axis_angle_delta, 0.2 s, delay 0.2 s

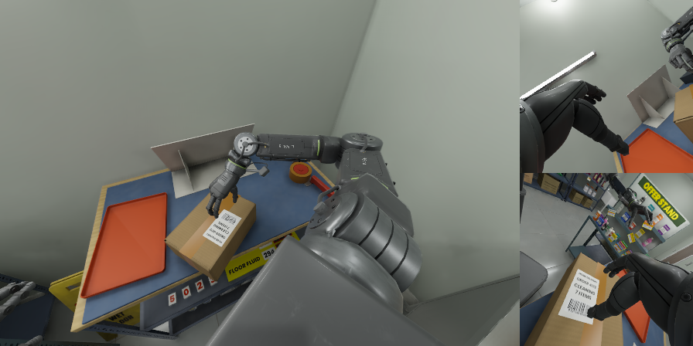R 382 -238 1063, 1 14 -99, 5 99 14, 65, tips 13 0 105, 20 78 106, 6 79 105, -8 34 55, -18 33 50. L 429 149 1142, 50 -60 -63, -42 47 -78, 81, tips 13 11 103, 18 -89 104, 3 -90 105, -11 -90 102, -24 -88 86. Base. Head -51 45. Camera 104 -63 1521, 44 -55 -71, -78 -63 0

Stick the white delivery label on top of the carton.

right position: -0.1 -2.0 2.5; rotation: 1.00 0.02 0.00 4.5; gripper: 6.6; thumb: 0.0 -0.1 0.0; index: 0.0 -0.1 -0.1; middle: 0.0 0.0 0.0; ring: 0.0 0.0 -0.1; little: 0.1 0.0 -0.1
left position: 0.0 -0.1 0.0; gripper: 8.0; thumb: 0.0 0.0 0.1; index: 0.0 0.1 0.0; middle: 0.0 0.0 0.0; ring: 0.0 0.1 0.0; little: 0.0 0.0 0.0
base: 0.0 0.0 0.0
head: -0.1 -0.1
